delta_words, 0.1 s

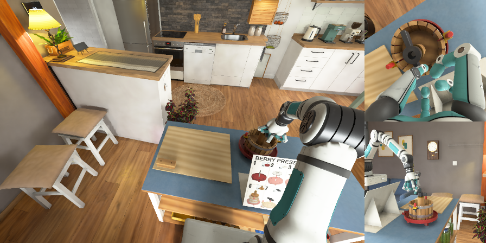R 528 665 583, 12 96 24, -2 24 -97, 21, tips 0 -2 147, 25 -9 108, 16 22 108, -15 21 109, -26 -9 108. Base. Camera 877, 0 69 73, 100 0 0

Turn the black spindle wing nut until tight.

R left 35 down 1 away 17 tipaway 0 close 1t500503498i500500500m499499501r500500500l500500500
